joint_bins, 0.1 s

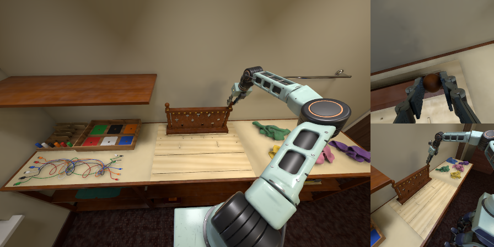R joints 57 69 76 71 109 -60 13, 712 -230 302, 43 0 -90, 0 -100 0, 31. Torso joints 454. Base. Camera 2 131 813, 71 -3 -70, -4 -100 0

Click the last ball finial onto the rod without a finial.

128 128 128 128 128 128 128 37 128 128 128 128
